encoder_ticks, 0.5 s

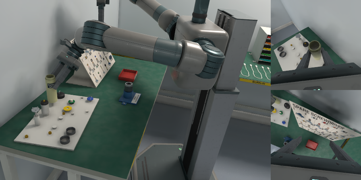R joints 117 60 -90 110 -69 107 -127, 507 -363 326, 0 0 -100, 0 -100 0, 128. L joints 101 -1 -115 84 -113 93 -51, 721 20 122, 53 46 -71, 67 -75 1, 46. Torso joints 612. Camera 440 1066 701, -10 -87 -49, -99 7 8
3376,2731,1029,3295,1263,3270,602,128,3195,2040,740,3006,763,3104,1464,46,612

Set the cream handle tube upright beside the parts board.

3376,2732,1029,3296,1263,3269,602,128,3185,2032,732,2997,756,3101,1465,38,612
